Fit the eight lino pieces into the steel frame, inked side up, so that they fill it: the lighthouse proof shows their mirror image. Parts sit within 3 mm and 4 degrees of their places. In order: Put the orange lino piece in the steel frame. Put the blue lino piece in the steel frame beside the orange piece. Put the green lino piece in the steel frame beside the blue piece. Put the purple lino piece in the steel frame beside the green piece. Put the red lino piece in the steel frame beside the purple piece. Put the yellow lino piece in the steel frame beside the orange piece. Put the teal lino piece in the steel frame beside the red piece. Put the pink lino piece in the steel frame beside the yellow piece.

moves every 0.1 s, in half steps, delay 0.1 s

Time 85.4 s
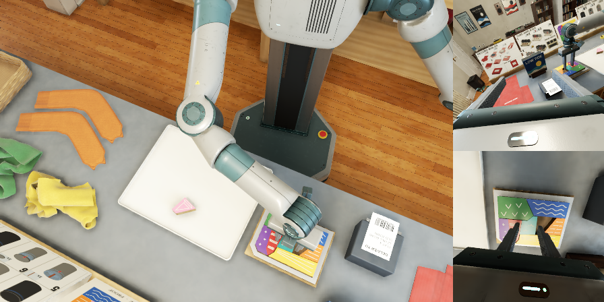C564 R535766310500600500587500450049e478694373 L639692330442533426427519565128e676745419

R461448517485524483500
R449454520477532475523
R441462524471536467500
R439468526467538461500
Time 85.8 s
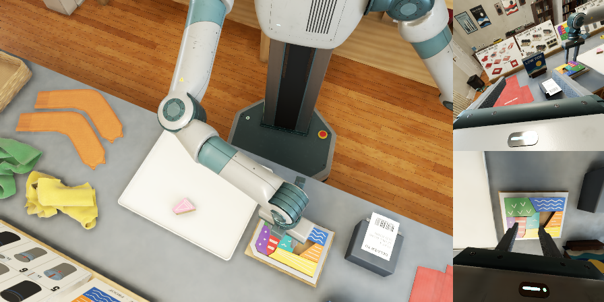C564 R530757312507599492580489441070e464695377 L639692330442533426427519565128e676745419

R441474526464538457500
R443478526464538455500
R443482524464536453500
R441486526466534451500
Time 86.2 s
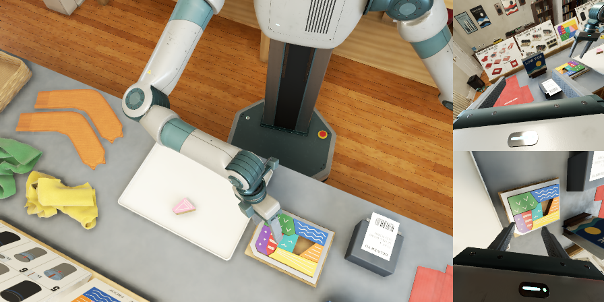C564 R520752316526591467558459430072e438704392 L639692330442533426427519565128e676745419

R437488526466534451500
R433488526468534449500
R427490531472536449500
R417492533480540451500
